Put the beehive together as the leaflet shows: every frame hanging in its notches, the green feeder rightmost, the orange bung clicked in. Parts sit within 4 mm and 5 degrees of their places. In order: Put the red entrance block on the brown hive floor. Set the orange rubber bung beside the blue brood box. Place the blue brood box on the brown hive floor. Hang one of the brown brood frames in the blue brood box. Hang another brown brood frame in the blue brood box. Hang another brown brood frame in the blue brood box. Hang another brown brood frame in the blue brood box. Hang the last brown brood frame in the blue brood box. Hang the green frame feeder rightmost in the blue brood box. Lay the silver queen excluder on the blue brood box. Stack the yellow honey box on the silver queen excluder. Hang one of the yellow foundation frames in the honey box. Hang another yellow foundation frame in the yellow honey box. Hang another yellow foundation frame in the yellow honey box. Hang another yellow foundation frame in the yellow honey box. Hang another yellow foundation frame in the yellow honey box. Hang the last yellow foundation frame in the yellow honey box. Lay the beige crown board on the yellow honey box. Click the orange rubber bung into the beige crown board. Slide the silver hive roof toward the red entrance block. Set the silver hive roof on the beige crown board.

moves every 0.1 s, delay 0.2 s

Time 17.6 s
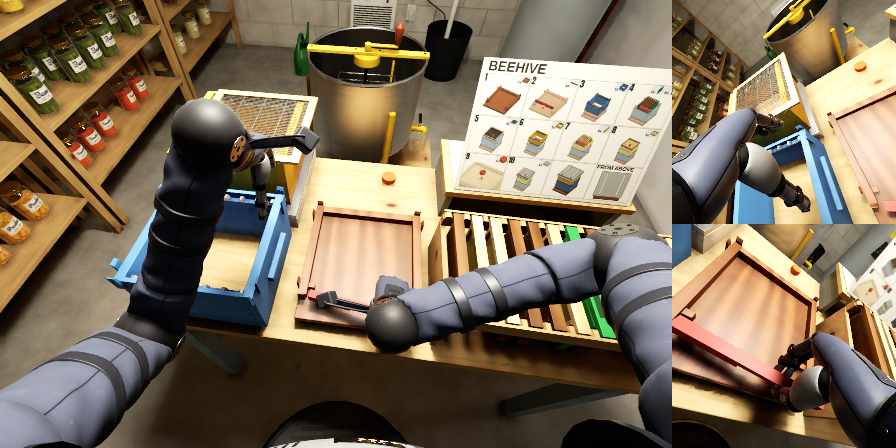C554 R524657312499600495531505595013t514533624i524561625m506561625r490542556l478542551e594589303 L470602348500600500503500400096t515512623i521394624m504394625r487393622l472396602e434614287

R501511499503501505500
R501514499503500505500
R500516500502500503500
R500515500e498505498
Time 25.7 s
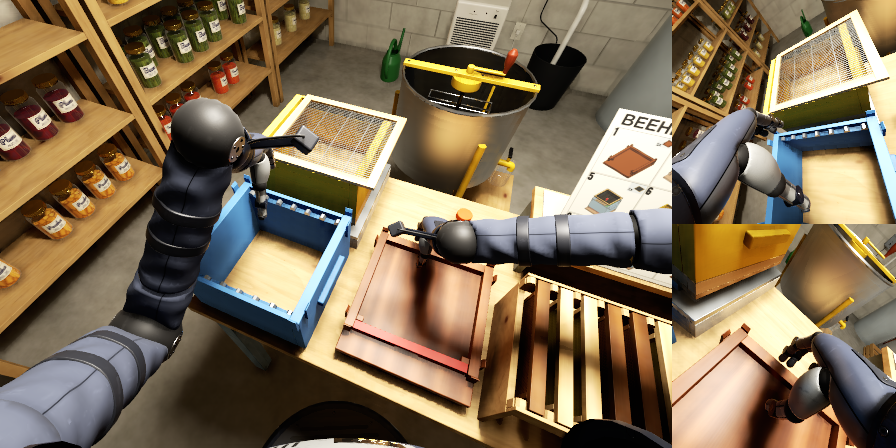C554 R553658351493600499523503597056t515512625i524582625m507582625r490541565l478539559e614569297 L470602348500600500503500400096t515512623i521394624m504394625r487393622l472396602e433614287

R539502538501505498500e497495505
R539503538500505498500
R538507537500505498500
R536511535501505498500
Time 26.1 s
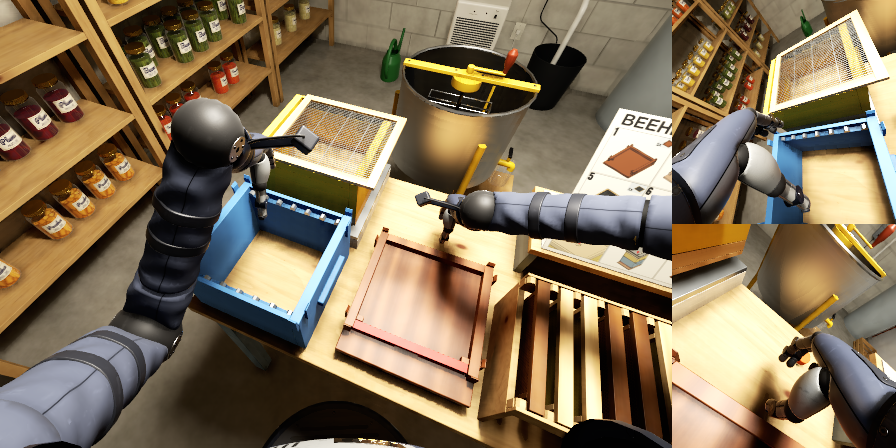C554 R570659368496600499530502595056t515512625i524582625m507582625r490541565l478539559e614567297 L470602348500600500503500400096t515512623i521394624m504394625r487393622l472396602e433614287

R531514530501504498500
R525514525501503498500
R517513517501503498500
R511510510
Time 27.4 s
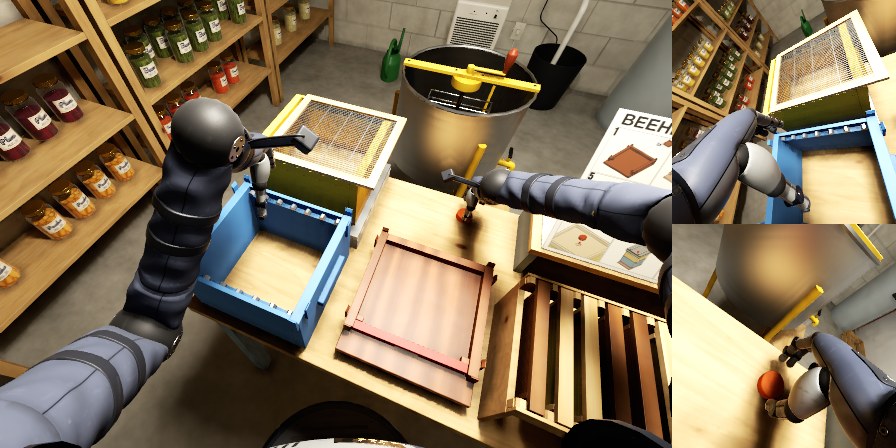C554 R591668389500600500539500592056t515512625i524582625m507582625r490541565l478539559e604573304 L470602348500600500503500400096t515512623i521394624m504394625r487393622l472396602e433614287

R500511500t500506500i500495500m500495500
R500509500i500495500m500495500
R500506500t500504500i500495500m500495500
R500502500t500504500i500495500m500495500
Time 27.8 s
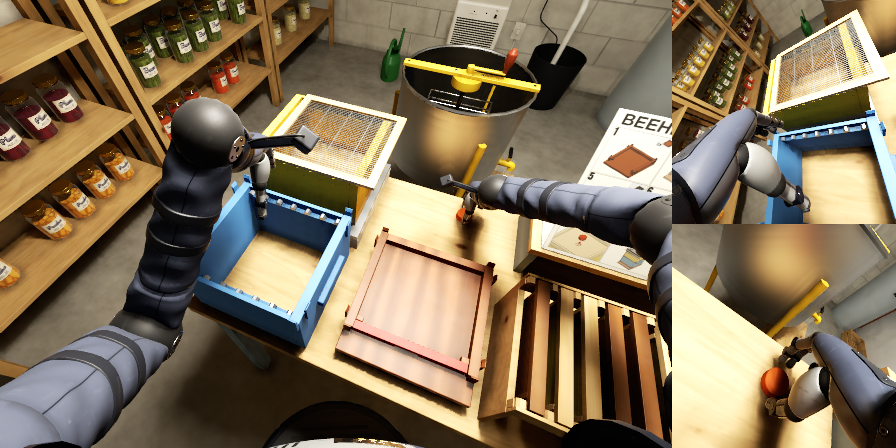C554 R591672389500600500539500592049t515515625i524579625m506579625r490541565l478539559e602575304 L470602348500600500503500400096t515512623i521394624m504394625r487393622l472396602e433614287

Rt500504500i500495500m500495500
R500500500t500505500i500495500m500495500
Rt500501500i500495500m500495500
R500499500t500504499i500499500m500498499
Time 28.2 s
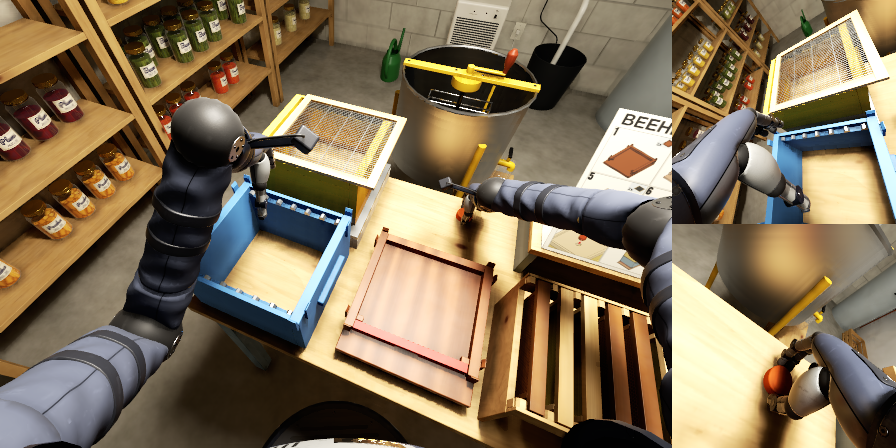C554 R592674388500600500539500592039t515519625i524574625m506573625r490541565l478539559e602577304 L470602348500600500503500400096t515512623i521394624m504394625r487393622l472396602e433614287

R499495499t501511497i500497499m500496498r500500499l501500498
R498491499t502519496i499495499m500494498r500500497
R491485496500499500500t501518496i499492499m500492498l501500497
R483480491500497500500i499491498m499491497r500500497
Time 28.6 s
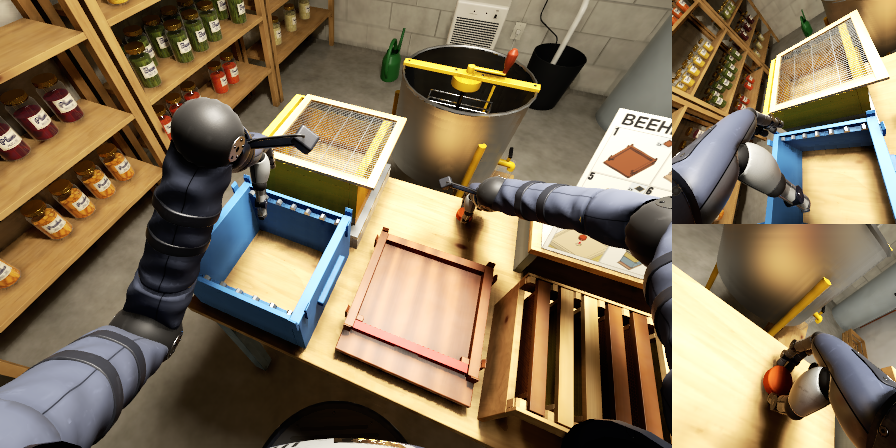C554 R591672388500600500539500592036t515521624i524573625m507572625r490541565l479539558e602576304 L470602348500600500503500400096t515512623i521394624m504394625r487393622l472396602e433614287

R472478485500495500500i499490498r500500497l501500498e513483496
R463478480500494500500l500500498e510483498
R457480477500493500500t501517496r500500497l500500498
R454482476499493500500
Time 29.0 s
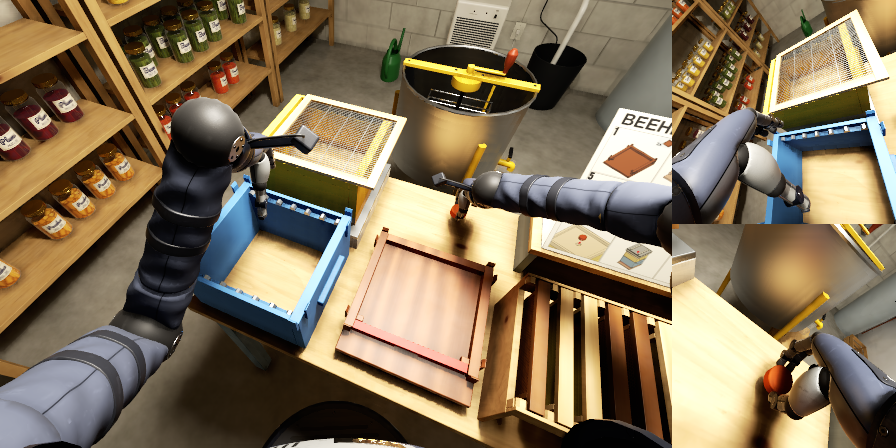C554 R582664384500600500534500594035t515522624i524572625m506571625r490540561l479540556e607571303 L470602348500600500503500400096t515512623i521394624m504394625r487393622l472396602e432614287

R453486475499493500500r500501497l500501498
R452488475500492500500
R451491474500492500500e492498507
R451492475499492500500r500501498l500501498e488498510
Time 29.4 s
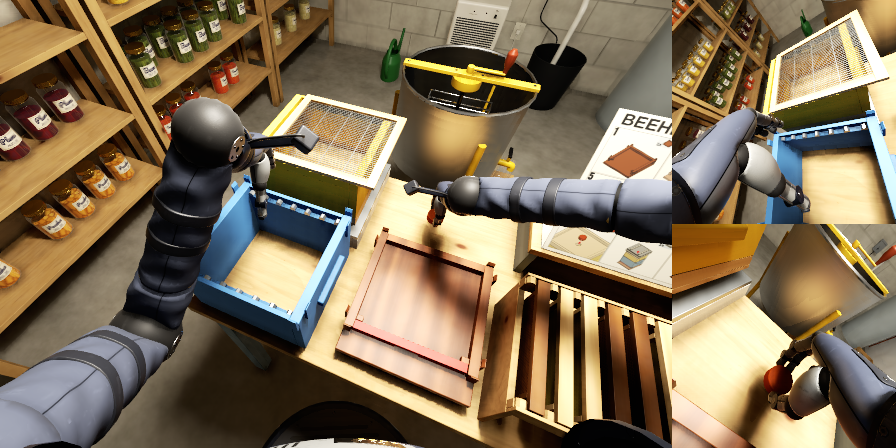C554 R562657373500600500524500597035t515522624i524572625m506571625r490541558l479540553e609567302 L470602348500600500503500400096t515512623i521394624m504394625r487393622l472396602e433614287

R454494477499493500500e486501510
R460496479499494500500e486503509
R471498484500495500500r499501499e489503507
R481499490500497501500
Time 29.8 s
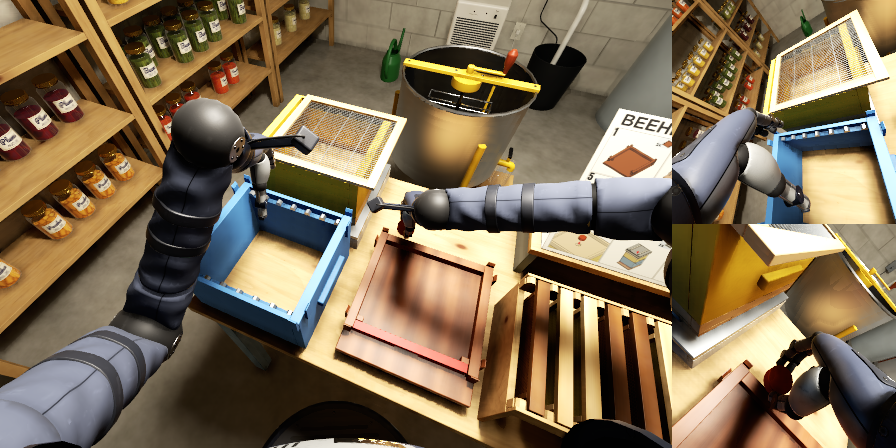C554 R542654362501600500513500599035t515522624i524572625m506571625r490542556l478541551e604568306 L470602348500600500503500400096t515512623i521394624m504394625r487393622l472396602e433614287

R491499495
hold
R500500500
hold
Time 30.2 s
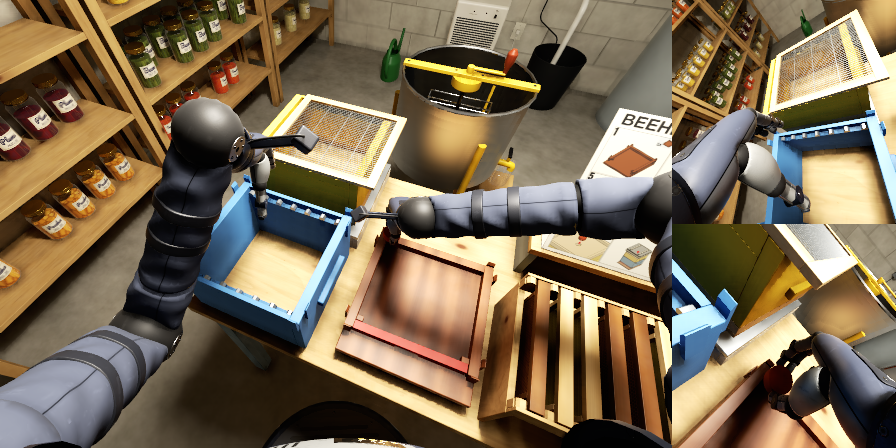C554 R534653358500600500509500600035t515522624i524572625m506571625r490542556l478541551e601569308 L470602348500600500503500400096t515512623i521394624m504394625r487393622l472396602e433614287

B499500499
B492500495
B478500486
B463501475
B452502466
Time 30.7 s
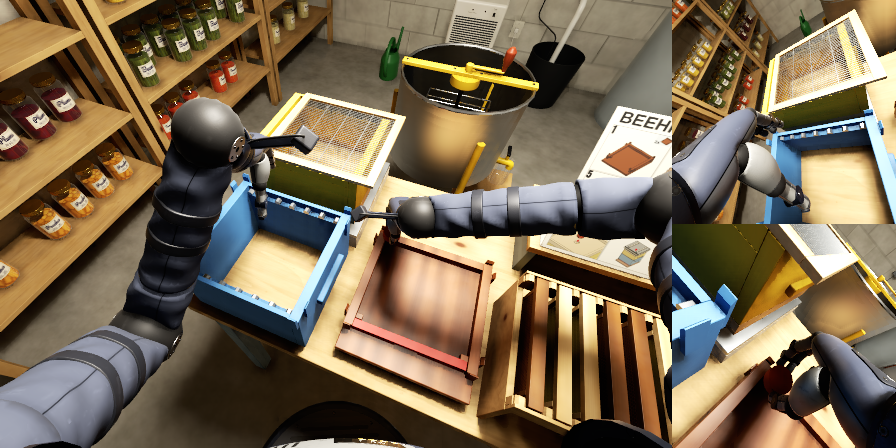C554 R535654358500600499509501600035t515522624i524572625m506571625r490543556l478541551e600568308 L470602347500600500503500400096t515512623i521394624m504394625r487393622l472396602e433613286

R502496494 L503496493 B446502463
B445502465
B450502468
B460501475
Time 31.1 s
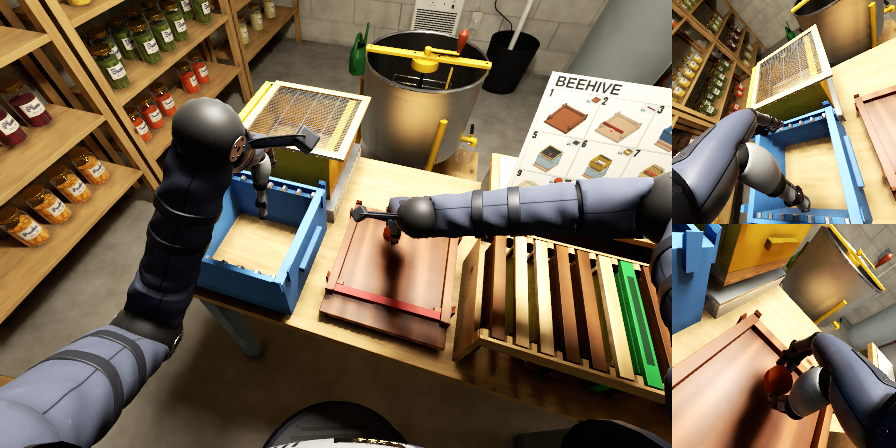C554 R534653359500600500509500600035t515522624i524572625m506571625r490543556l478541551e599569313 L470601348500600500503500400096t515512623i521394624m504394625r487393622l472396602e431614290

Rt500517496m501492498r500501500 B473501485
L498501502 B488500494
R499502503
hold
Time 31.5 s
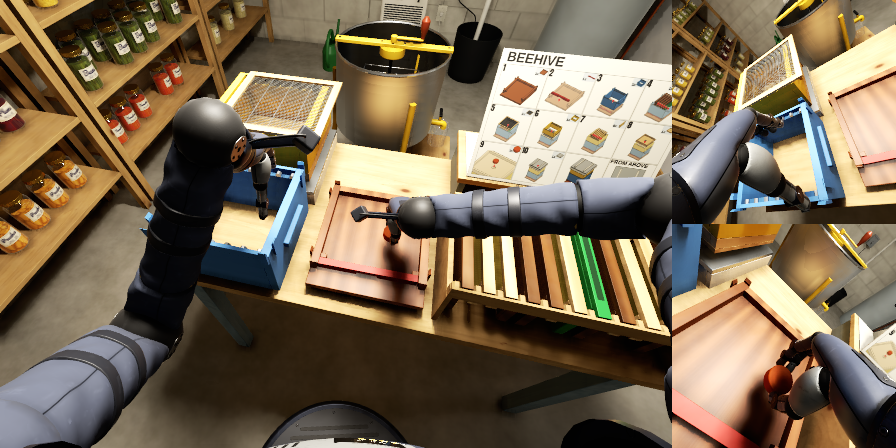C554 R534653359500600500509500600035t515522624i524572625m506572625r490543556l478541551e600569310 L470601348500600501503501400096t515512623i521394624m504394625r487393622l472396602e432614289

hold
hold
hold
hold
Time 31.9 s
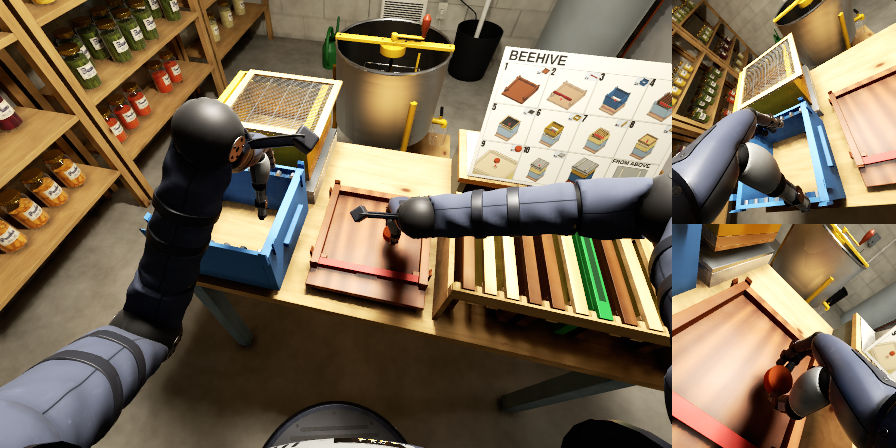C554 R534653358500600500509500600035t514522624i524572625m507572625r490543556l478541551e601569307 L470602347500600500503500400096t515512623i521394624m504394625r487393622l472396602e433613286

hold
hold
R500504500e500505500 L500505499e500505500
R500511499e500512500 L500511499e500512500
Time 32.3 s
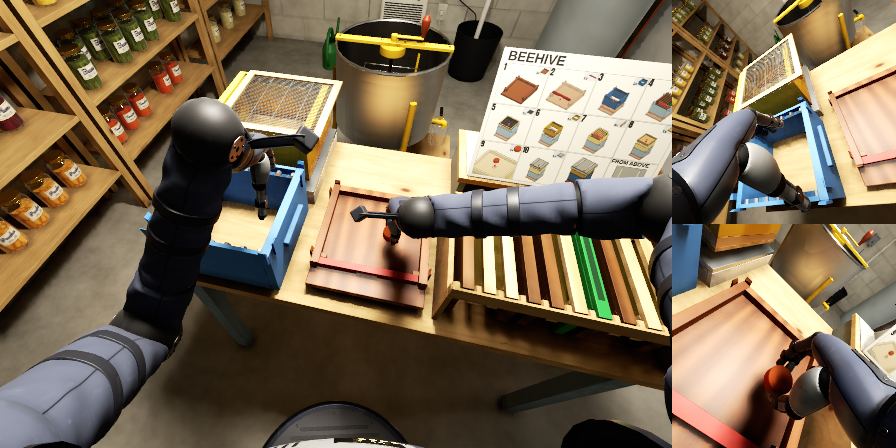C554 R534653359500600500509500600035t514522624i524572625m507572625r490543556l478541551e601569308 L470602347500600500503500400096t515512623i521394624m504394625r487393622l472396602e433613287

R500515499e500515500 L500515500e500515500
R500512500e500512500 L500512501e500512501
R500506501t502516497
R500501500
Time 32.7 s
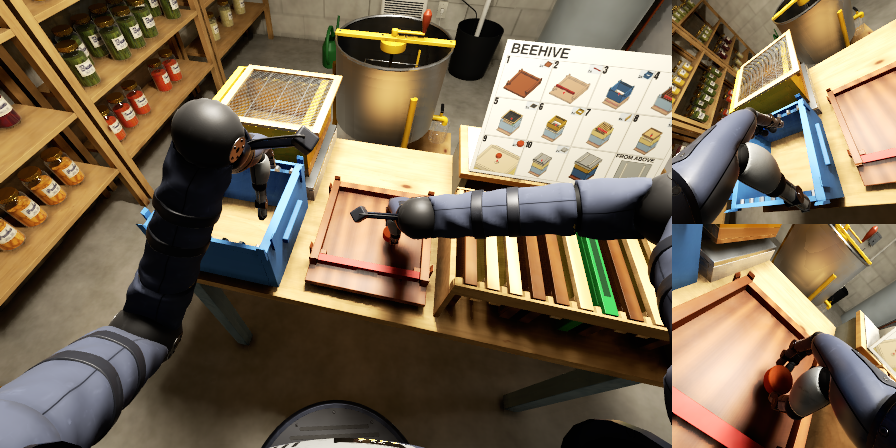C554 R534653359500600500509500600035t514522624i524572625m507572625r490543556l478541551e600568308 L470602348500600500503500400096t515512623i521394624m504394625r487393622l472396602e433613287

hold
hold
R500500500
R497499498
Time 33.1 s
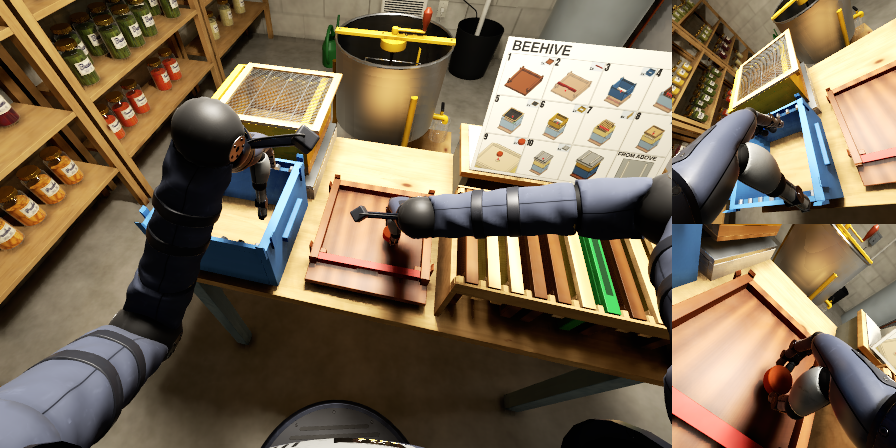C554 R534653359500600500509500600035t515522624i524572625m507571625r490543556l478541551e600569308 L470601348500600500503500400096t515512623i521394624m504394625r487393622l472396602e433613287

R486494490
R474489482
R464485476
R458485472e473502514
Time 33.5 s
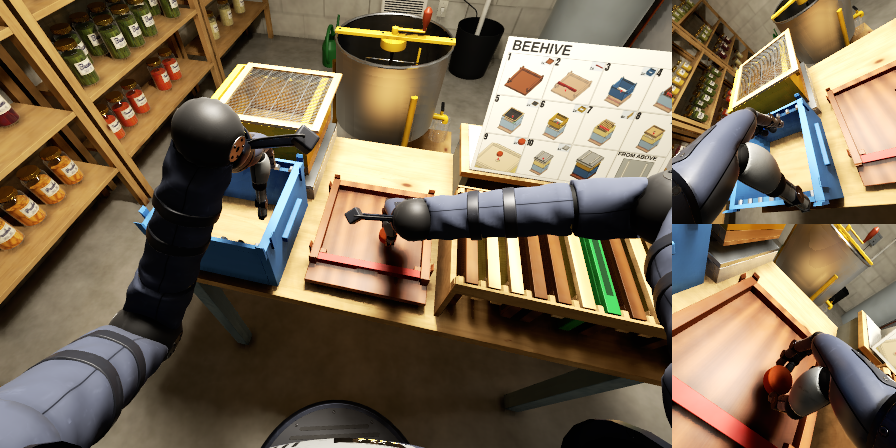C554 R530651356500600500509500600035t515522624i524572625m507571625r490543556l478541551e599569308 L470602348500600500503500400096t515512623i521394624m504394625r487393622l472396602e432613287

R454491471e466505515
R454499471e461511513
R453504470e457516510
R453506470e455518507
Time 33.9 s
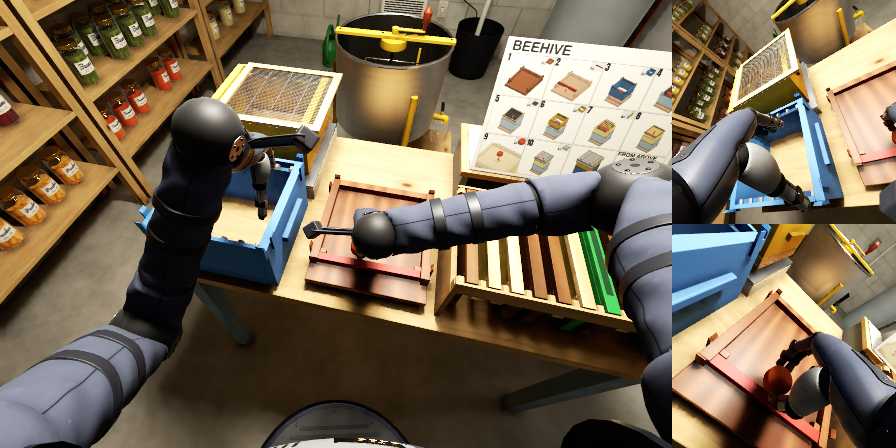C554 R512647344500600500509500600035t515522624i524572625m507571625r490543556l478541551e589571314 L470602348500600500503500400096t515512623i521394624m504394625r487393622l472396602e433614287

R453506471e453518504
R454507472e452517501
R456510476t502517496i498490498e454517497
R461515485e459516494 L500500500
